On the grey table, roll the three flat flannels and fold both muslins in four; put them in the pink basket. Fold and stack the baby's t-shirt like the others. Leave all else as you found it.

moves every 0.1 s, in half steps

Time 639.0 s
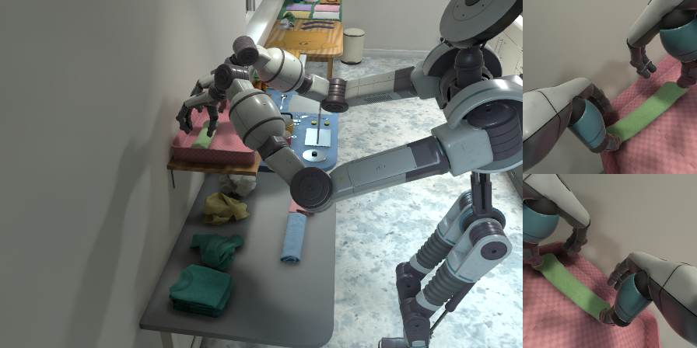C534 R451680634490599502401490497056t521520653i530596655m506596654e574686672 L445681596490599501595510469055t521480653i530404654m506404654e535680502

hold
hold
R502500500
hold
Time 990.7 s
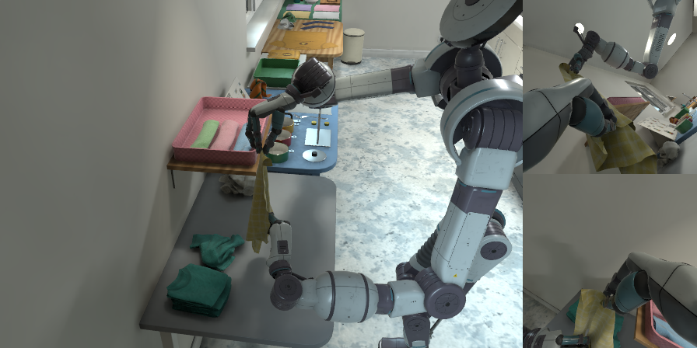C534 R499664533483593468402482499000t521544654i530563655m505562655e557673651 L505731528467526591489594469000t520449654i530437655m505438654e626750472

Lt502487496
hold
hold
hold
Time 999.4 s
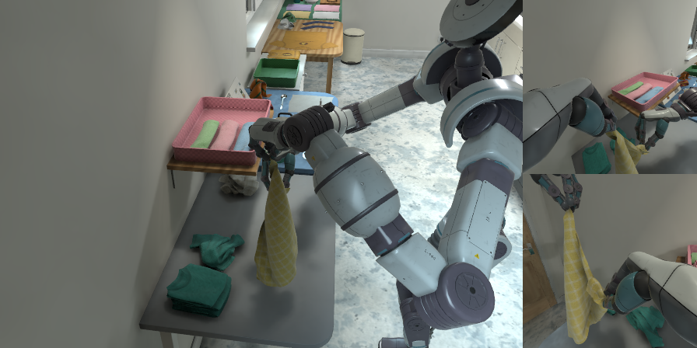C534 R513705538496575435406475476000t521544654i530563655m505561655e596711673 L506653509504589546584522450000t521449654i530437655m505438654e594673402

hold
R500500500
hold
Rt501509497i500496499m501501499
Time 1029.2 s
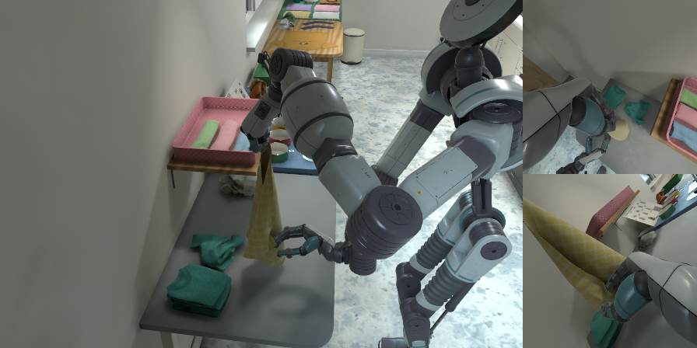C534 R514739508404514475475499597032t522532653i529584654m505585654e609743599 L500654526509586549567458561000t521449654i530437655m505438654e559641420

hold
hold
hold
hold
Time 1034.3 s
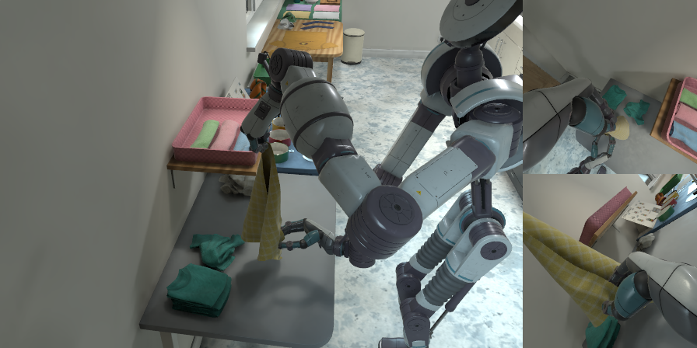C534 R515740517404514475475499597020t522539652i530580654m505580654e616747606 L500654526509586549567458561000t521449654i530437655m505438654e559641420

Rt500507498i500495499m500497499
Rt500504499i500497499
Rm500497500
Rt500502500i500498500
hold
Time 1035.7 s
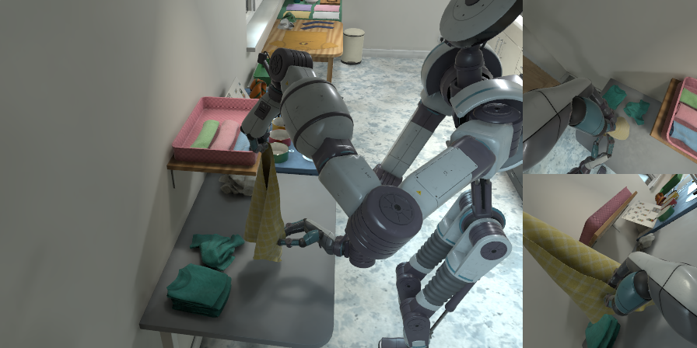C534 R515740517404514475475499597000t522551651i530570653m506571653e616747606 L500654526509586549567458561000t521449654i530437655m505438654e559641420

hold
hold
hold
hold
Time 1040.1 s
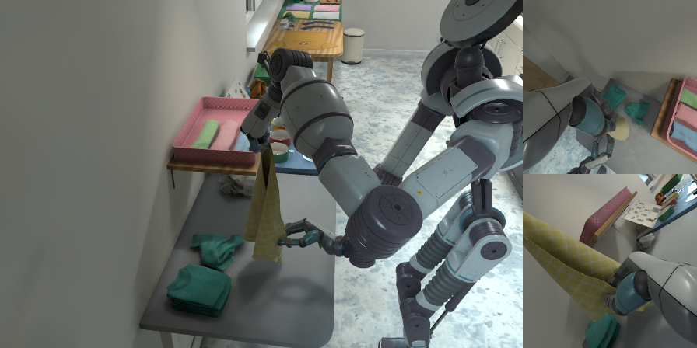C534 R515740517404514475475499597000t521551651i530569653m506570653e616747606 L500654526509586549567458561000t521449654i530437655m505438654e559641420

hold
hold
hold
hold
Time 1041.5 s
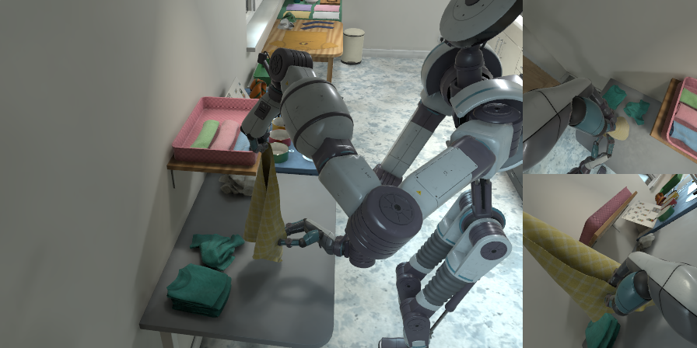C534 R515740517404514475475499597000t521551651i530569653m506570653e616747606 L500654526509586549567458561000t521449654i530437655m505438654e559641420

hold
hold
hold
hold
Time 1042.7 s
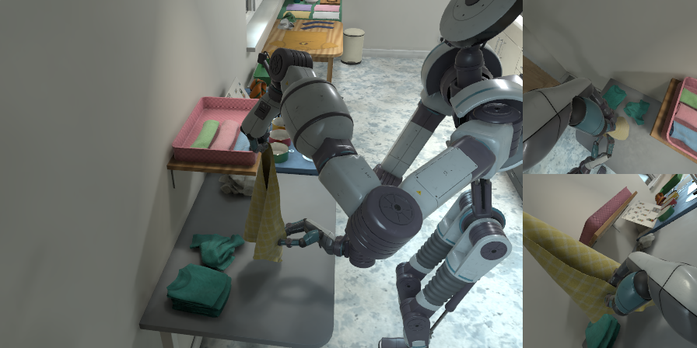C534 R515740517404514475475499597000t521551651i530569653m506570653e616747606 L500654526509586549567458561000t521449654i530437655m505438654e559641420

hold
hold
hold
hold
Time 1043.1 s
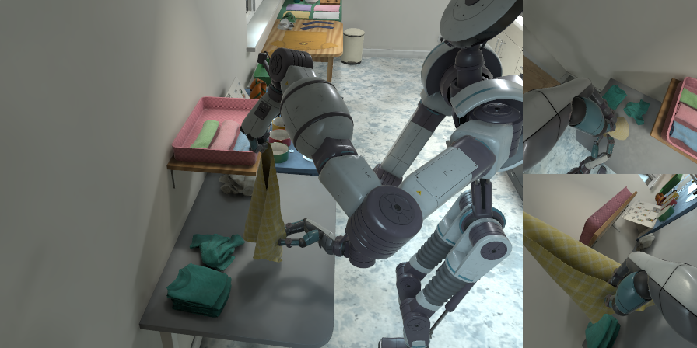C534 R515740517404514475475499597000t521551651i530569653m506570653e616747606 L500654526509586549567458561000t521449654i530437655m505438654e559641420

hold
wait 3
R502500502500498500500
R511494511500488498500 L500500496500498500500
R521488521502480496500 L499502492
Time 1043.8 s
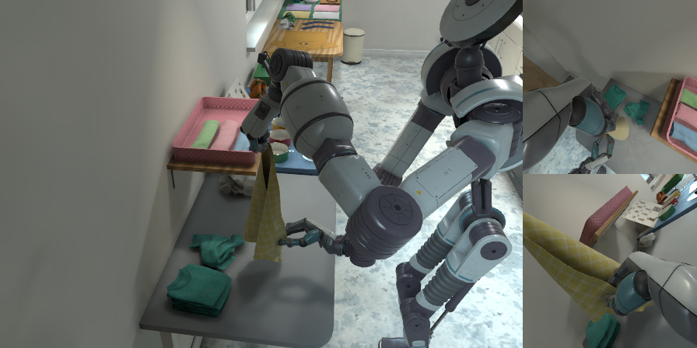C534 R516740517405515472472499596000t521551651i530569653m506570653e616747608 L500654525509586549567458561000t521449654i530437655m505438654e560641420

R528482528504474494500 L499502490498496498500e506492494
R530480528504472494500 L501502492498496498500e506484494
R528480528504472496500 L499500492498496498500e507480491
R528484524504474496500 L499502490498496498500e507482491
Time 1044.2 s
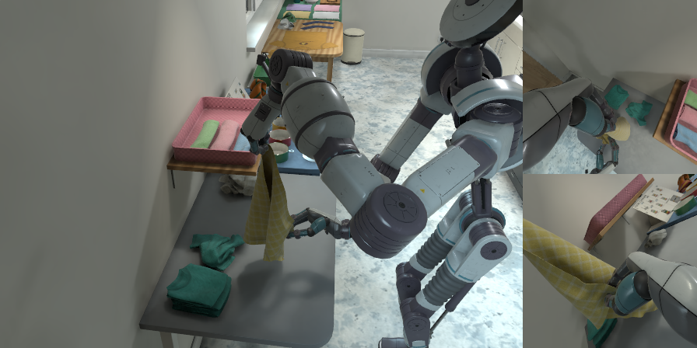C534 R522736522412520456455499589000t521551651i530569653m506570653e618746626 L500655524509587549565458563000t521449654i530437655m505438654e561639419

R526482524504474494500 L499500486
R524484524504474494500e498478584 L499504486498496498500
R520480527504472494500e492472587 L499502484500494498500
R516480525504474494500e490468583 L499500484
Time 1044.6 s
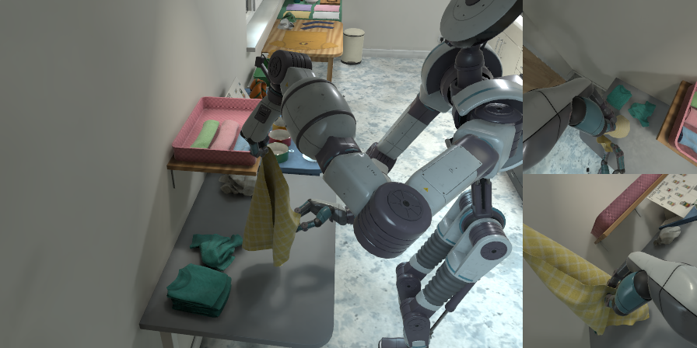C534 R528733526423524441439499579000t521551651i530569653m506570653e618742642 L500655521508587548563458566000t521449654i530437655m505438654e562637418

R514482523508476493500e489468571 L500500478498494498500
R507478520512480493500e482466559 L500498472498492498500
R503480520516482493500e478466552 L500500466500492496500
R497478520516484493500e473462548 L502500464500492496500
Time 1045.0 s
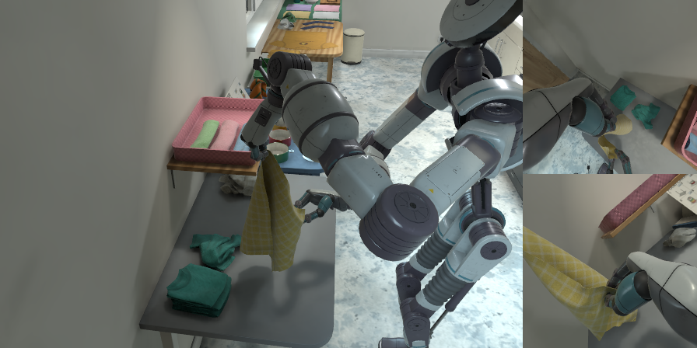C534 R530729530433533433428496570000t521551651i530569653m506570653e614735655 L499655516507587548559457569000t521449654i530437655m505438654e565637415

R495480518515484491500 L501500462500492496500
R493476521515484491500 L502498464498492496500
R493478521516482493500 L499500462498492494500
R493476521516482493500 L502500464498492496500
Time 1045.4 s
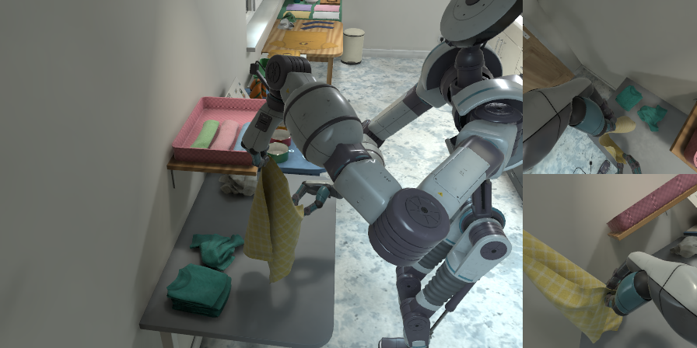C534 R529725534443544430420494560000t521551651i530569653m506570653e609727664 L500655508507587548553456572000t521449654i530437655m505438654e569637412

R493476519516482493500 L502502464500492496500
R495476516516482493500e463448541 L504504464500492496500
R495476518516480495500e465442547 L505506462500492496500
R493474519514478497500e471438550 L507508463498492496500
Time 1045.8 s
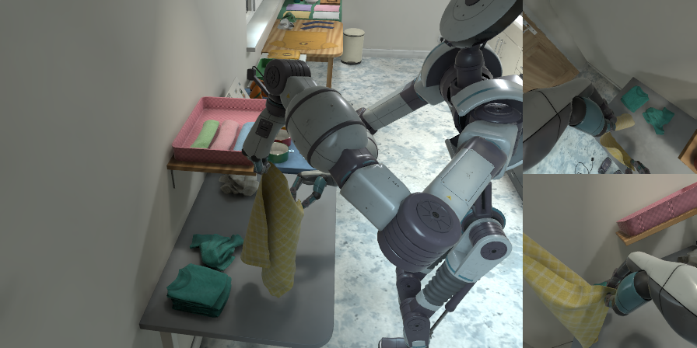C534 R529721537455554429413491549000t521551651i530569653m506570653e602717672 L500656500507587548548455575000t521449654i530437655m505438654e573637408

R493474519512476499500 L510510465498492496500
R495472518512474499500 L510514467498492494500
R497474518512474499500 L510516467498492494500
R495472516512474499500 L510516465498492496500
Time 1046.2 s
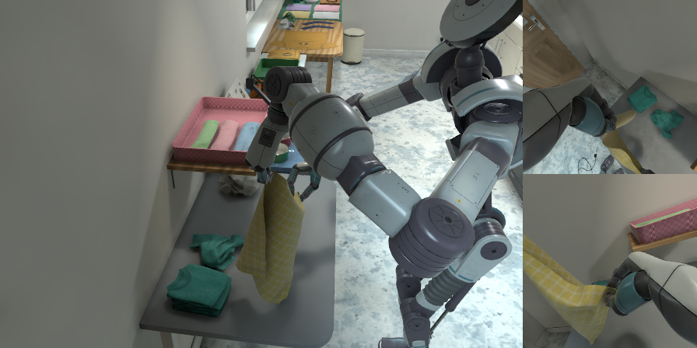C534 R528716541467560427406488532000t521551651i530569653m506570653e599705682 L502658493507588547542454578000t521449654i530437655m505439654e577637405

R495474516512474499500e479424546 L512516465500492496500
R495474516512474499500 L512516465500492496500
R495474516512474499500 L512516467498492496500
R495472514512474499500 L512516469498492494500
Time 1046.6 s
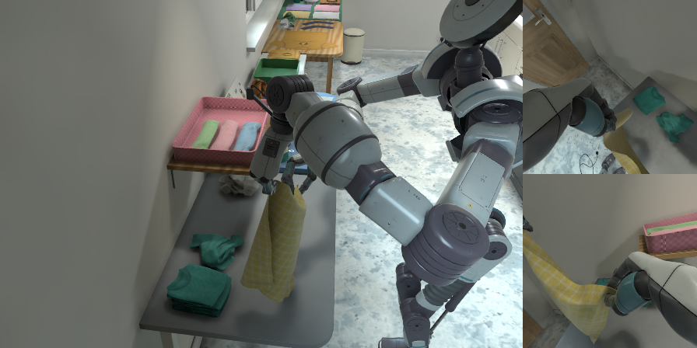C534 R528711544480566428402486514000t521551651i530569653m506570653e595690691 L504662486506588547536454581000t521449654i530437655m505439654e582638401

R495470514514474499500 L512518469498490494500
R495472512514476499500 L510522469500492496500
R495470510514484497500 L512528471500492496500e529496484
R497470508514494493500 L514530473500492496500
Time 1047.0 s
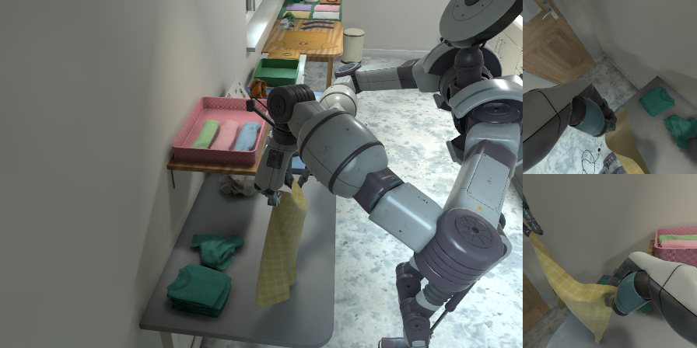C534 R528706547491573432401486497000t521551651i530569653m506570653e591676695 L507666480506588547530453583000t521449654i530437655m505439654e588638398

R498466506516500493500 L514532477500492496500
R500470504516500493500e463446493 L514538477500492496500
R498466502516500493500e463444491 L515538479500492494500
R498466502516502493500e465446486 L515538479500492494500
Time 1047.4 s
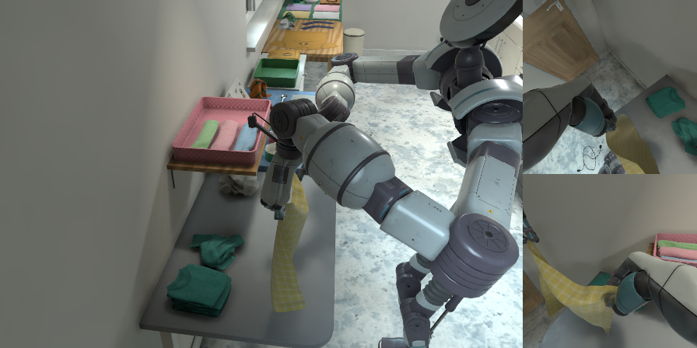C534 R528700548495580440400491496000t521551651i530569653m506570653e585665694 L510673476506588547523452585000t521449654i530437655m505439654e593639396

R498464502518502495500 L515536481502494496500
R498468502518500495500 L517540479502494496500
R498466502516500493500 L517538479500492496500
R498466502516502493500 L515538479500492496500
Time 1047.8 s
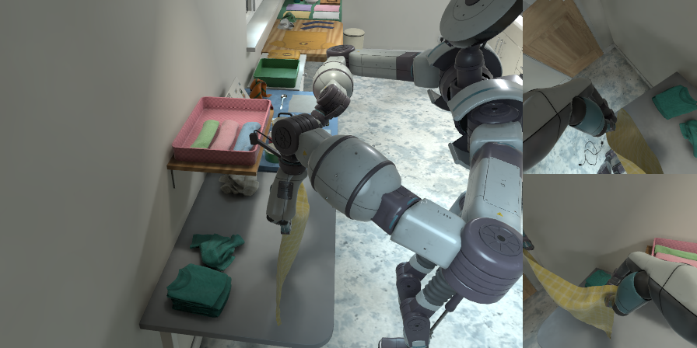C534 R527693549498586449400496496000t521551651i530569653m506570653e579655691 L513681472507587548518451586000t521449654i530437655m505439654e598640393

R498468502516502493500 L515538481500492496500
R498470502516500495500 L515536481500494496500
R498480500 L509522487500496498500
L504508494
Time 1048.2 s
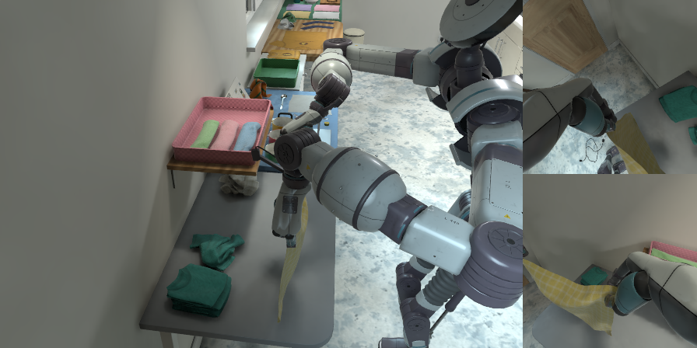C534 R527688550501591458400499497000t521551651i530569653m506570653e575648688 L515688468507587549513451586000t521449654i530437655m505439654e602640391

R500500500502500500500
R500500502e498490498
hold
L500500500
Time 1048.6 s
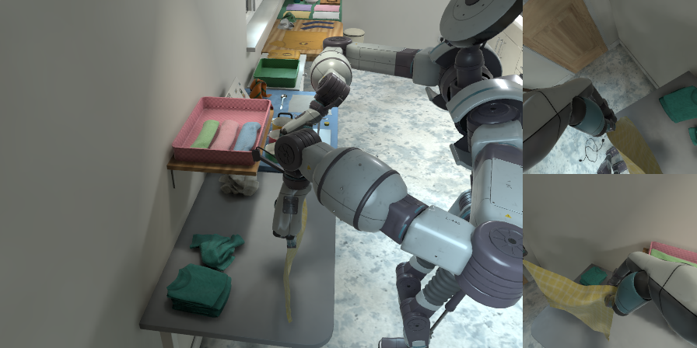C534 R527688550501591458400499497000t521551651i530569653m506570653e574646688 L516688468507587549513451586000t521449654i530437655m505439654e602640391

hold
hold
hold
L500498502
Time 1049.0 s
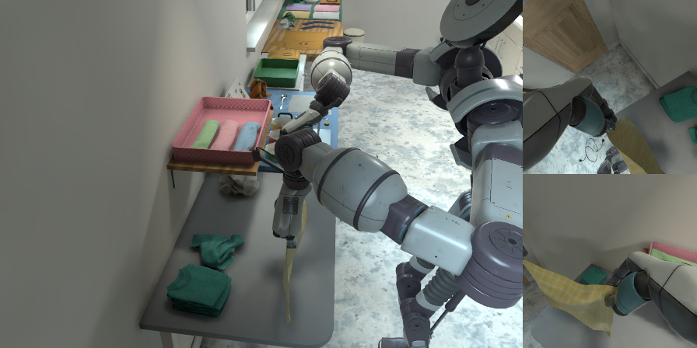C534 R527688550501591458400499497000t521551651i530569653m506570653e574646688 L516688468507587549512451586000t521449654i530437655m505439654e602640391

hold
hold
hold
hold
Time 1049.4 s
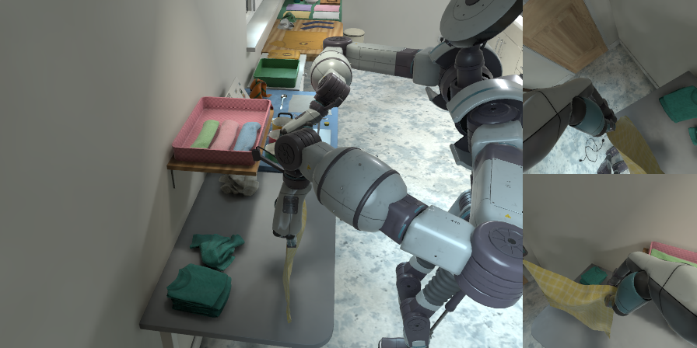C534 R527688550501591458400499497000t521551651i530569653m506570653e574646688 L516688468507587549512451586000t521449654i530437655m505439654e602640391

hold
hold
hold
hold
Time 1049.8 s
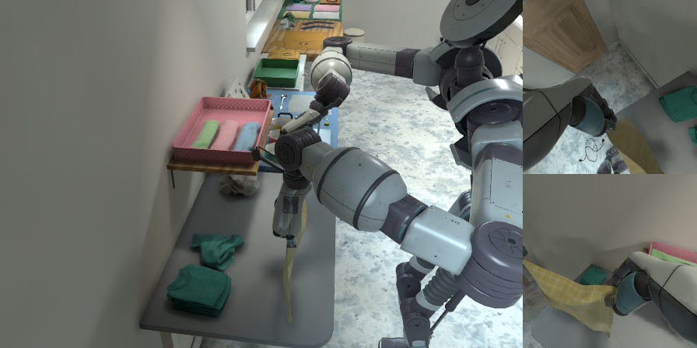C534 R527688550501591458400499497000t521551651i530569653m506570653e574646688 L516688468507587549512451586000t521449654i530437655m505439654e602640391

hold
hold
hold
hold
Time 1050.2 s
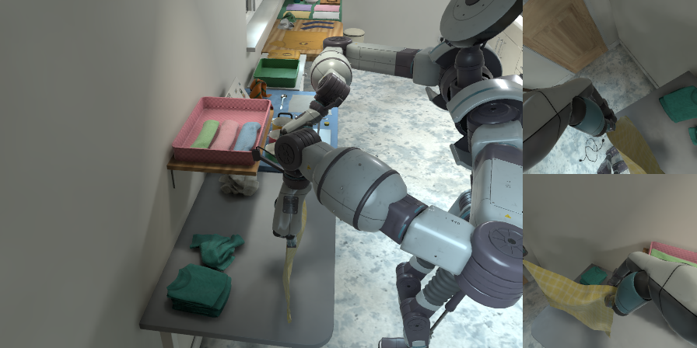C534 R527688550501591458400499497000t521551651i530569653m506570653e574646688 L516688468507587549512451586000t521449654i530437655m505439654e602640391

hold
hold
hold
hold
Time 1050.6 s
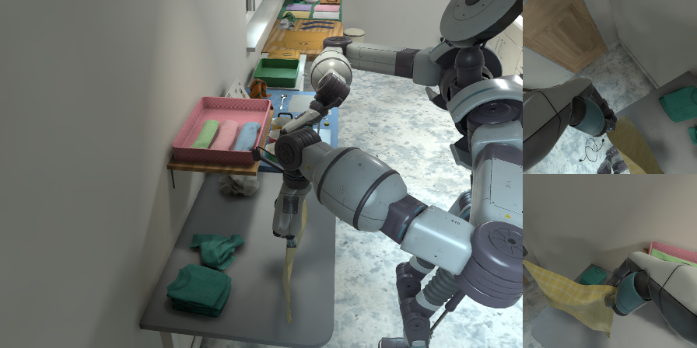C534 R527688550501591458400499497000t521551651i530569653m506570653e574646688 L516688468507587549512451586000t521449654i530437655m505439654e602640391

hold
hold
hold
hold
hold
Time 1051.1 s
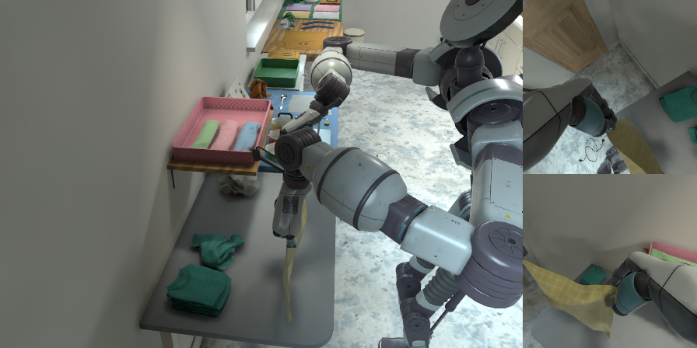C534 R527688550501591458400499497000t521551651i530569653m506570653e574646688 L516688468507587549512451586000t521449654i530437655m505439654e602640391

hold
hold
hold
hold
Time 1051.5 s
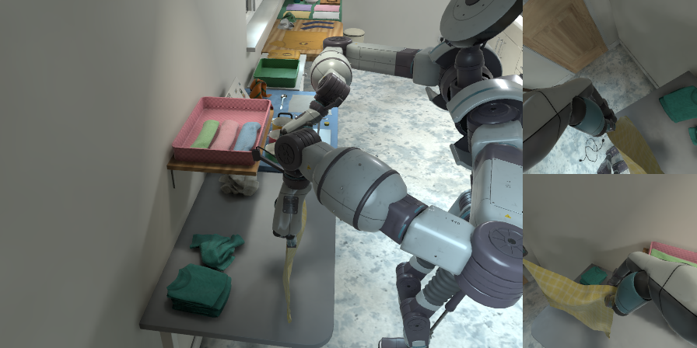C534 R527688550501591458400499497000t521551651i530569653m506570653e574646688 L516688468507587549512451586000t521449654i530437655m505439654e602640391

hold
hold
hold
hold
hold
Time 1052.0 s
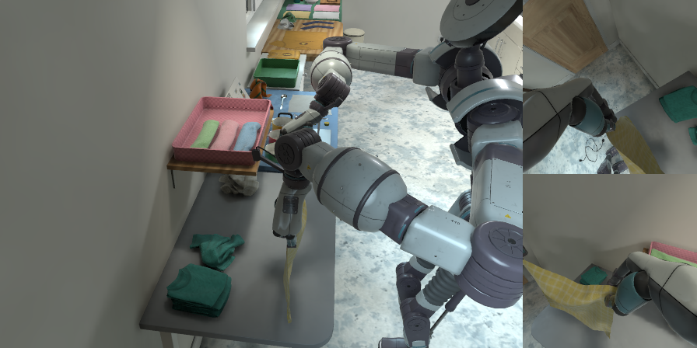C534 R527688550501591458400499497000t521551651i530569653m506570653e574646688 L516688468507587549512451586000t521449654i530437655m505438654e602640391

hold
hold
hold
hold
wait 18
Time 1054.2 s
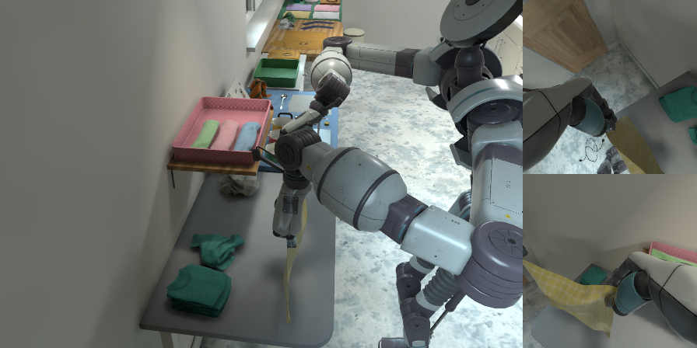C534 R527688550501591458400499497000t521551651i530569653m506570653e574646688 L516688468507587549512451586000t521449654i530437655m505438654e602640391

R516500499500500496500 L516498495
R532502498499500492500 L531494490
R540502495497500490500 L541490485
R540502495497500490500 L543490485
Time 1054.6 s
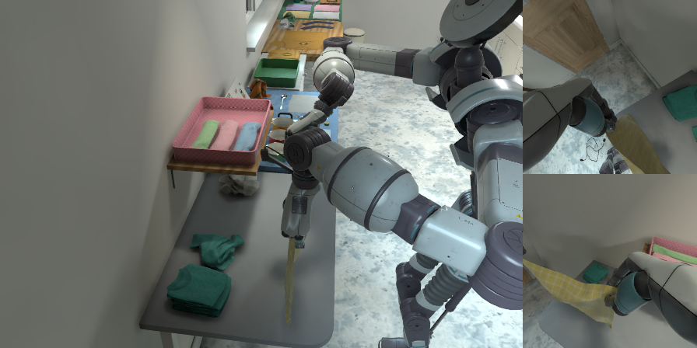C534 R533688549505590457400504497000t521551651i530569653m506570653e574647688 L522686466506587549513451586000t521449654i530437655m505438654e607639390

R540502497499500490500 L541492487
R538504497499500488500e500494500 L537494489
R536504498499500488500e500494500 L537496489
R536504496499500488500e498496500 L537498487
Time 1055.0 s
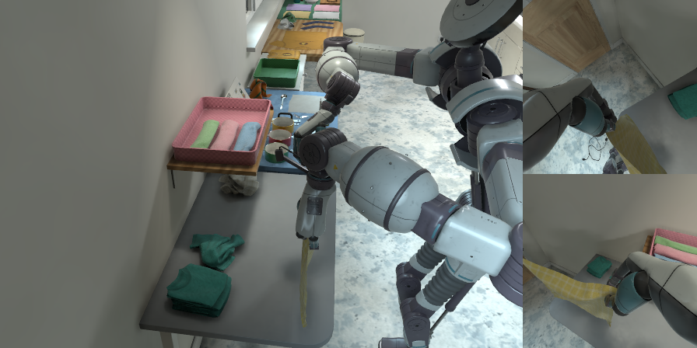C534 R541689549512589457401512497000t521551651i530569653m506570653e575647688 L530686464506587549512451586000t521449654i530437655m505438654e615636387

R538504495499500486500 L537500487
R538504495497500486500 L537502489
R532506498497500486500 L534504492
R526510498499500488500 L530510494502500498500
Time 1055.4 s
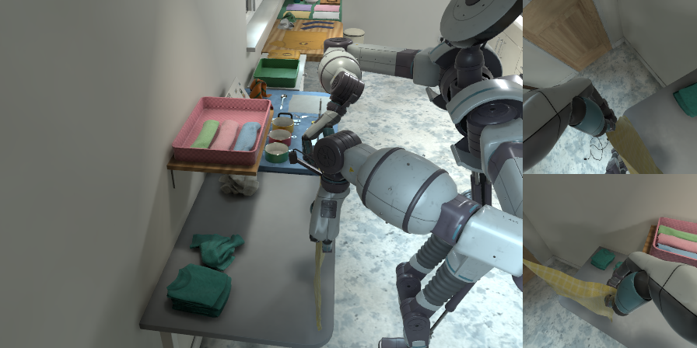C534 R549690548520587455402521497000t521551651i530569653m506570653e575648689 L537686462506587549513451586000t521449654i530437655m505438654e623634385

R518516499499500492500 L520516495
R510522499 L510522495
R498528500 L498528498
R490530501e502512500 L490530501
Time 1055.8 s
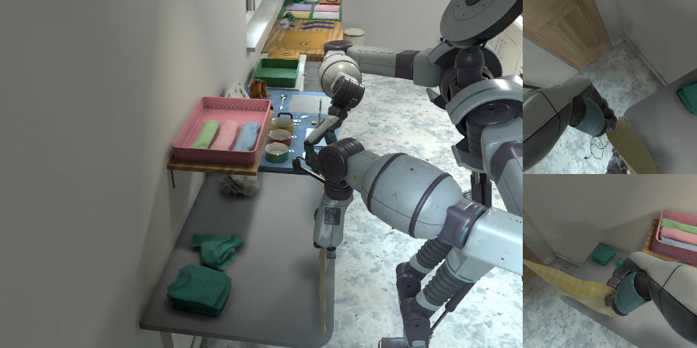C534 R550694548522587455403523497000t521551651i530569653m506570653e575650689 L538691461507587549512450586000t521449654i530437655m505438654e626633384

R484530501504498504500 L482530501
R480528503507498508500 L478528502
R476524504507498510500 L474526504
R474524504507500510500 L472524504
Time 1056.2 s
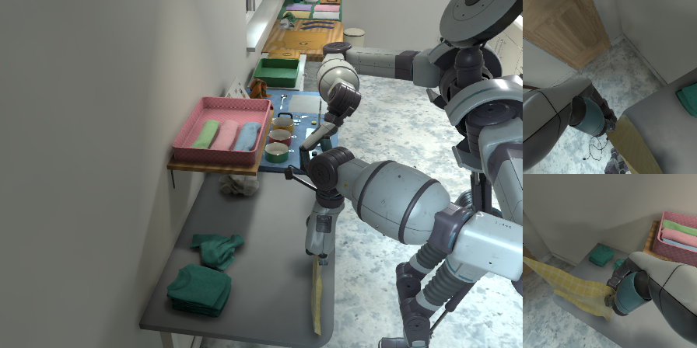C534 R546700549519589459402519497000t521551651i530569653m506570653e575652688 L534697462507587550512450586000t521449654i530437655m505438654e622635385

R472522502507500510500 L470524504
R470522502509500511500 L470524504
R470524502509498511500 L470526504
R472524504507500510500 L472524504
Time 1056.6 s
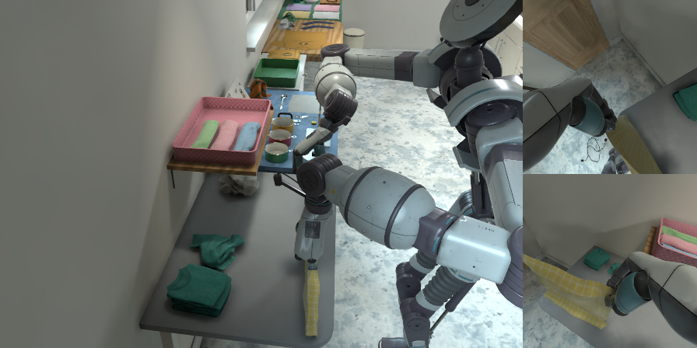C534 R540705549512592464401512497000t521551651i530569653m506570653e573654686 L528702463508587549512450586000t521449654i530437655m505438654e617638386

R474524504507500510500e493502492 L472524504
R474522504509500511500 L470524504
R472524504509500511500 L470524504
R472524502509500509500 L470526504
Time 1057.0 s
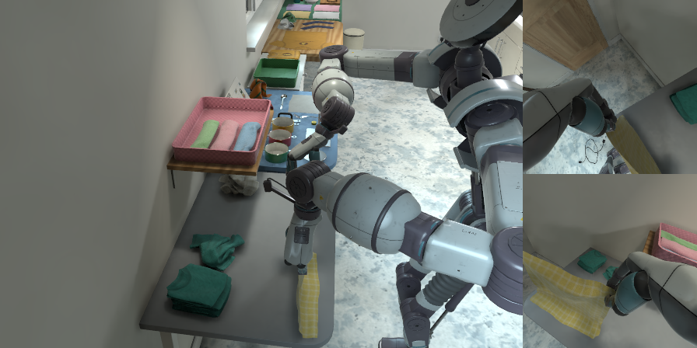C534 R534710550506595469400505497000t521551651i530569653m506570653e572655684 L522707464507587549512450586000t521449654i530437655m505438654e611641388

R472524502509500509500 L470524504
R472524502509500511500 L470524504e476506508
R472526504509502511500 L472524504
R472524504509500511500 L472524504
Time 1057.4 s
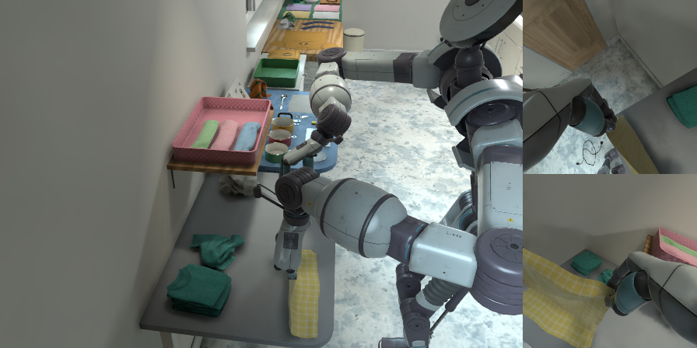C534 R528715551499597475400498498000t521551651i530569653m506570653e570657681 L516711464507587550512450586000t521449654i530437655m505438654e606642390

R474524504509500509500 L472526504
R472524504509500509500e491504489 L470526504
R472522502509502511500e491502487 L470524504
R472524502509500511500e491506487 L470524504
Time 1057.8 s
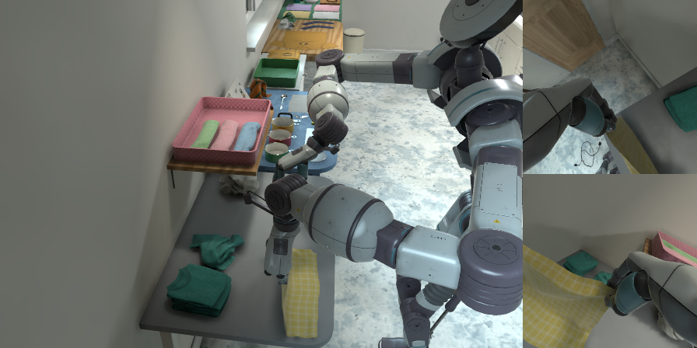C534 R522720552492598481400491497000t521551651i530569653m506570653e568658678 L510717465508587549512450586000t521449654i530437655m505438654e601645392

R472524502507500512500e493510486 L470524504
R474526504507500510500 L472526506
R472524504509502511500 L470524504
R470526504509502511500 L470526504
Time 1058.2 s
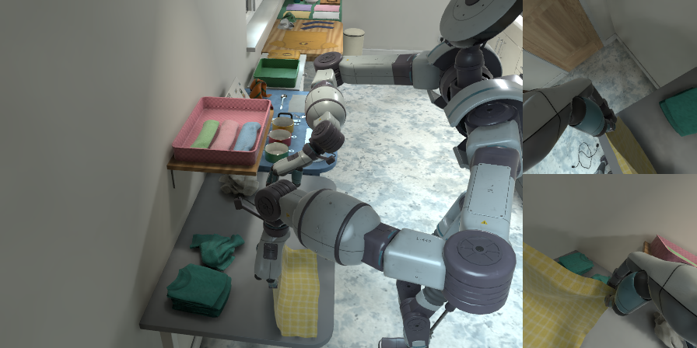C534 R516725553485598487401484497000t521551651i530569653m506570653e567660676 L504722466507587550512450586000t521449654i530437655m505438654e596648395

R472530502507500512500 L468530502
R472530504507500512500 L468528504
R472530504507502512500e493514484 L468528504
R470528504507502514500e493512484 L470528504
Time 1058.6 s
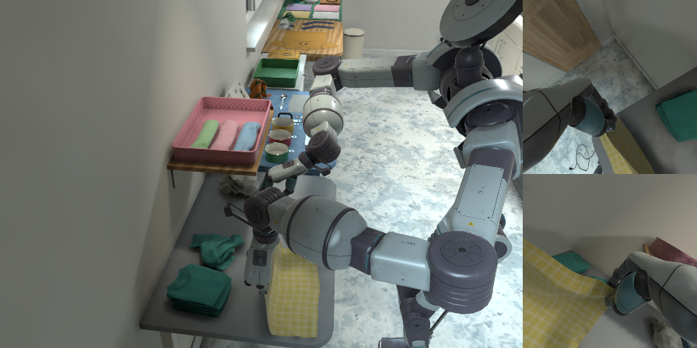C534 R510731554477597492403477497000t521551651i530569653m506570653e566663673 L497728467508587550512450586000t521449654i530437655m505438654e591651398

R470528504507502514500e493514484 L470528504
R472528504507502512500e495516484 L468528504
R472530504507502512500e495518482 L468530506
R470530504507502512500 L468528504
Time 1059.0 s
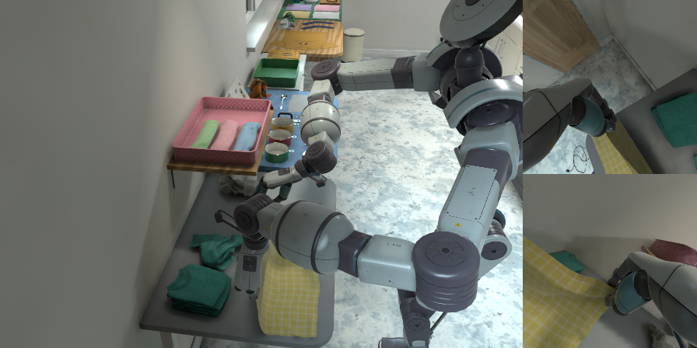C534 R503737555469595497405469497000t521551651i530569653m506570653e564666670 L491733468507587549512450586000t521449654i530437655m505438654e586654401

R470530504507502512500 L470530504
R472526502507502512500 L472526504
R484518501505500508500 L482516503
R494508500502500504500 L492506501
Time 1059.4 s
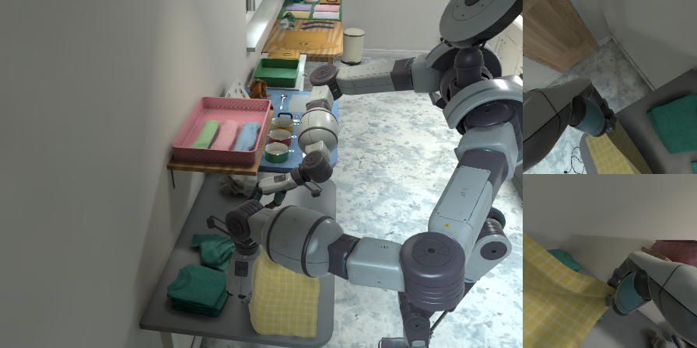C534 R498741555463593501407463496000t521551651i530569653m506570653e564670667 L486738468508587550512450586000t521449654i530437655m505438654e582657404

hold
R502498500
hold
hold
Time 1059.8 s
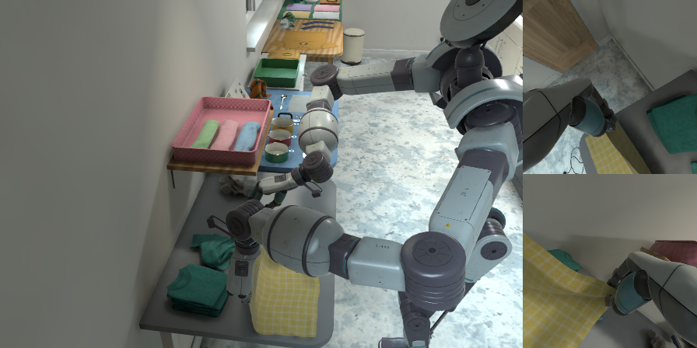C534 R499741555463593501407463496000t521551651i530569653m506570653e564670667 L486738469507587549512450586000t521449654i530437655m505438654e582657404

hold
hold
hold
hold
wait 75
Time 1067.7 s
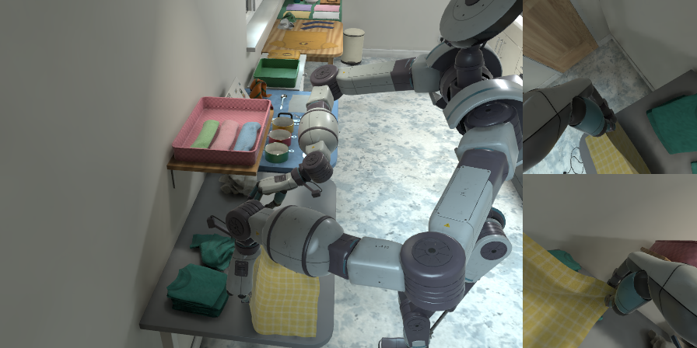C534 R498741555463593501407463496000t521551651i530569653m506570653e564670667 L486738469507587549512450586000t520449654i530437655m505438654e582657404

R512504497 L514504497
R526506496500500498500e500502500 L528506496
R534508494500500496500e500502500 L536508494
R532506494500500496500e502502500 L536506494
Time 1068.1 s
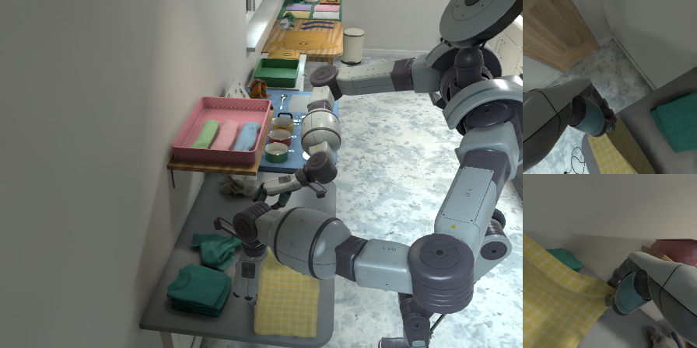C534 R503742554464593501407464496000t521551651i530569653m506570653e564671667 L491739468507587549512450586000t520449654i530437655m505438654e585657402

R532510494500500496500e504508498 L536508496
R532512494e502510498 L536510496
R532512494500500496500 L534512496
R534512494 L536514494
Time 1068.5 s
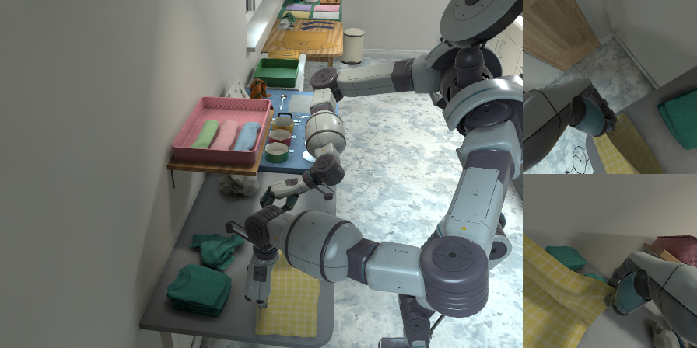C534 R510744553467594500406467496000t521551651i530569653m506570653e564673666 L498741467507587549512450586000t520449654i530437655m505438654e590656399

R532512496 L536514494
R534514496500500498500 L538516495
R534516496500500496500e502510498 L536514494
R534514494e502508496 L536514496
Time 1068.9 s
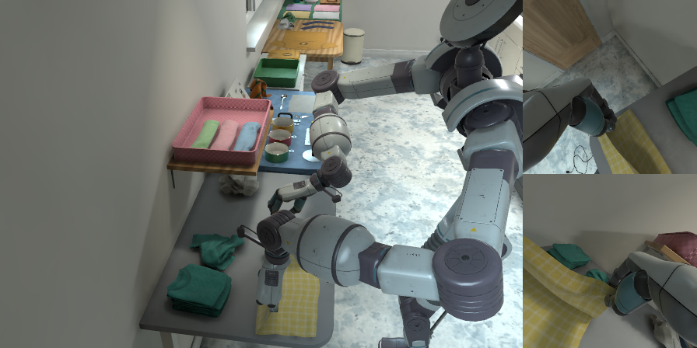C534 R517747552468595500405468496000t521551651i530569653m506570653e566676666 L506744466507587549512450586000t520449654i530437655m505438654e595655396

R532516494500500498500e502512496 L536516496
R532516496500500498500e504516496 L536518496
R532520496500500496500e504518496 L534520494
R530520496e506516496 L534522496
